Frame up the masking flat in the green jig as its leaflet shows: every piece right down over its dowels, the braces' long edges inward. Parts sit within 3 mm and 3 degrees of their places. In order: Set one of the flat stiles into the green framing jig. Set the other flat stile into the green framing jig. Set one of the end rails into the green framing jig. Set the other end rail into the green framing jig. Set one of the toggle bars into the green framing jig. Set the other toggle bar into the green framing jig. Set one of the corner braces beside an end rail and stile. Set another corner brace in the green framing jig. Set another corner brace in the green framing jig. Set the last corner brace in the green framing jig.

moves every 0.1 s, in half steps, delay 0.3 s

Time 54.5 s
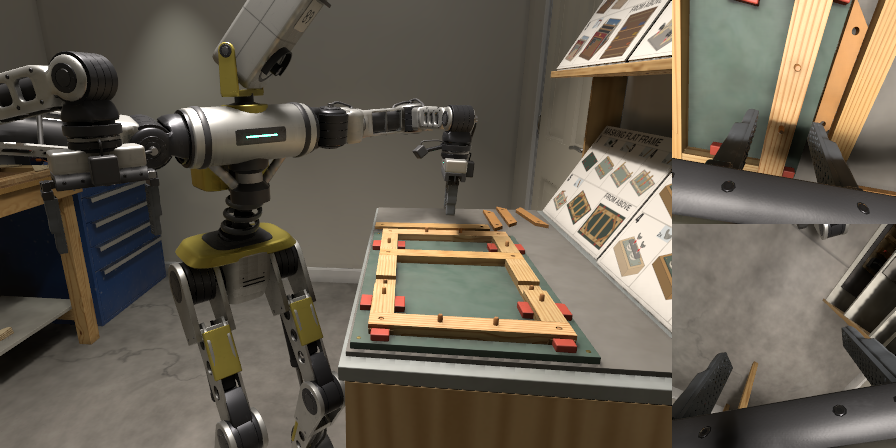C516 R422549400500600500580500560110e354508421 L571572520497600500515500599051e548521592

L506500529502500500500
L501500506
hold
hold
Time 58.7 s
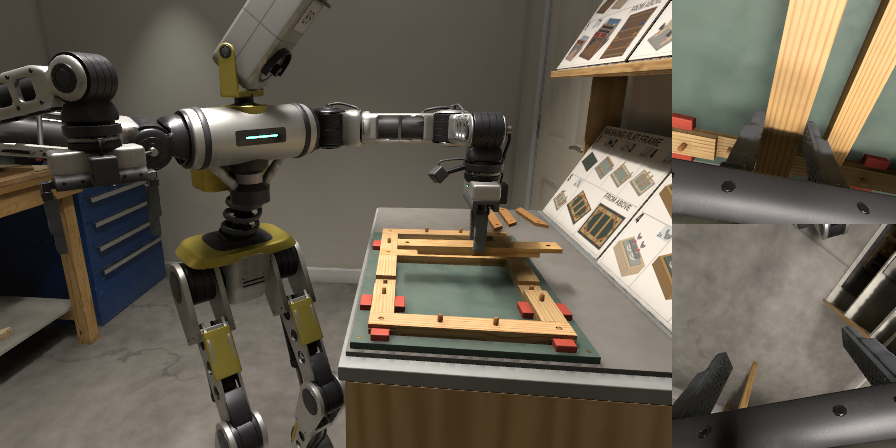C516 R422549400500600500580500560110e354508421 L568573453500600500513500599037e571523525

L484506483500502500500
L468516464500506500500
L457524452
L455528450
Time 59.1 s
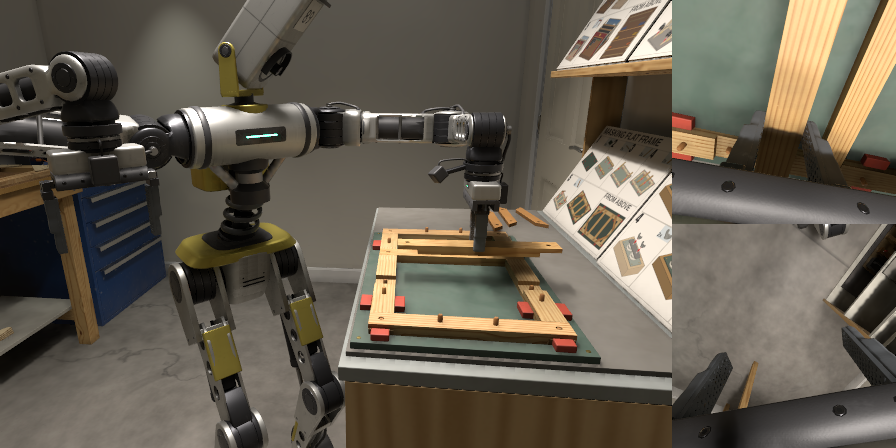C516 R422549400500600500580500560110e354508421 L567573452500600500513500599037e570524524

L461534459
L472536471
L485528485
L497518495
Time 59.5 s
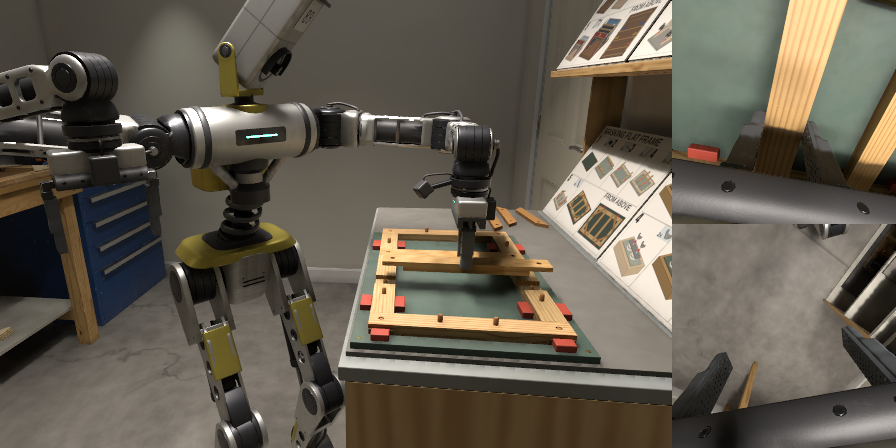C516 R422549400500600500580500560110e354508421 L558580442500600501515500599037e568527513

L500512500
L500512500e500500502
L500512500e500498500
L500512500
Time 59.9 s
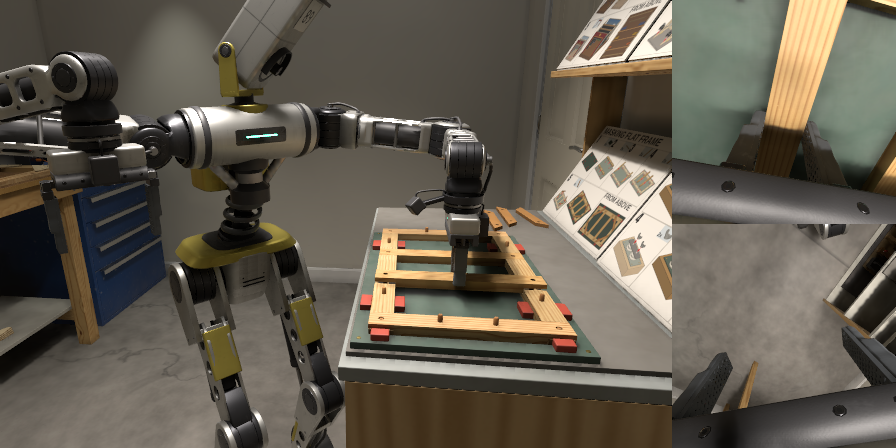C516 R422549400500600500580500560110e354508421 L556585440500600500515500599037e567529511

hold
L500502500
hold
hold
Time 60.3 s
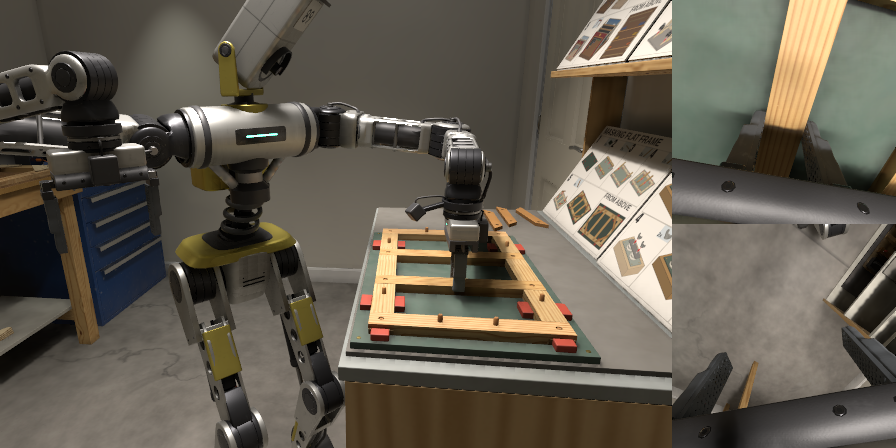C516 R422549400500600500580500560110e354508421 L556587440500600500515500599037e567529511

L500502500500500500510
hold
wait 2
L500484502
L502454508
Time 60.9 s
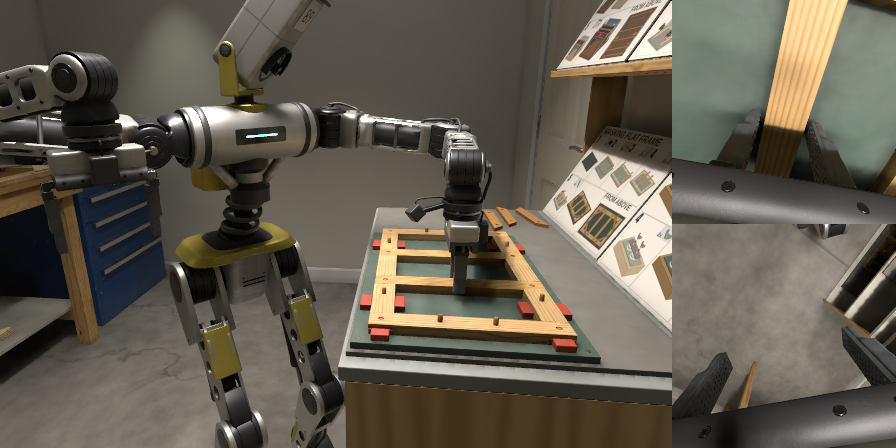C516 R422549400500600500580500560110e354508421 L556587440500600500515500599047e567529511

L501442536506500499500
L504454579512500498500
L507472607516500497460
L508486619520500498460
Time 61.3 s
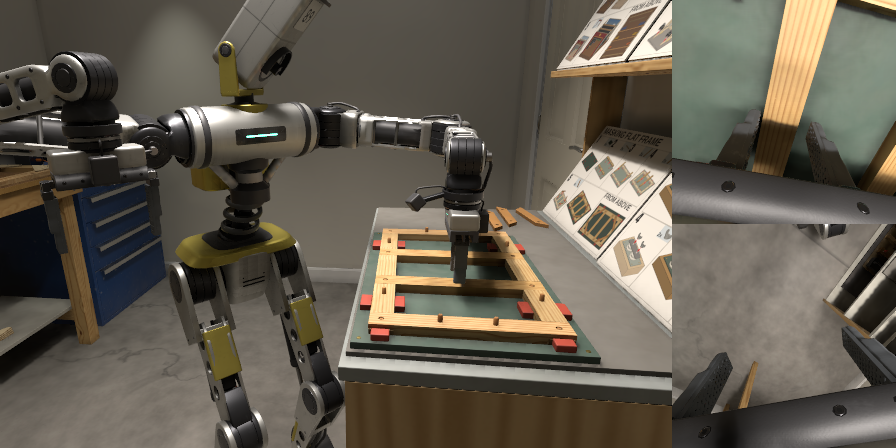C516 R422549400500600500580500560110e354508421 L556579444500600502515498599047e568526514

L507496623522500498464e512490579
L507500623524500497500e508488578
L507500623524500497500
L507498623524500497500
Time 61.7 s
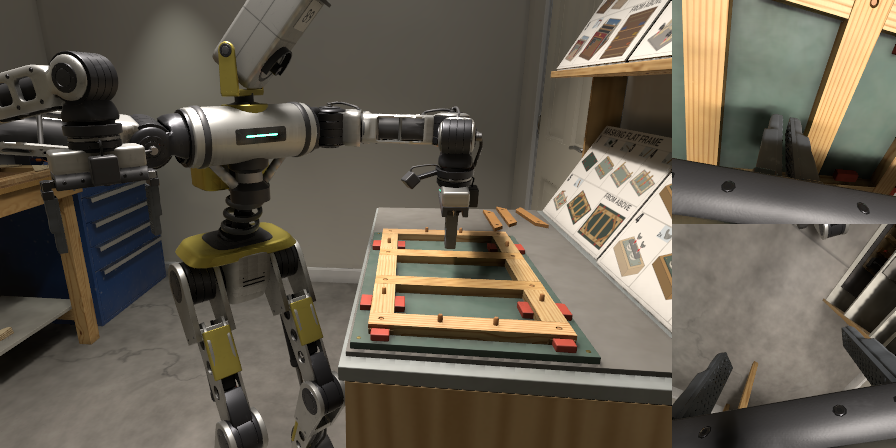C516 R422549400500600500580500560110e354508421 L557575468503599515515485598000e571524531

L507498625524500497500
L507500625524500497500
L509500623524500497500
L508500621522498498500
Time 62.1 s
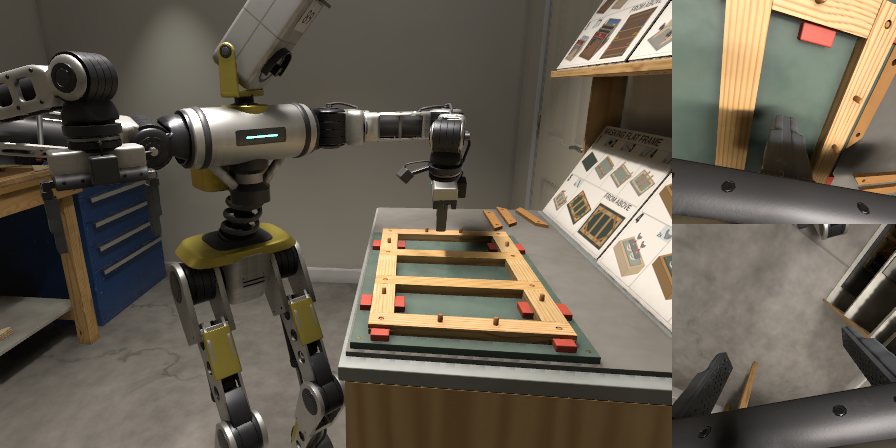C516 R422549400500600500580500560110e354508421 L559575495505595531514469594000e571523549

L505500603518498498500
L502498569512500500500
Re502500500 L503498544508500498500e484488532
L504500538506500499500e485486528
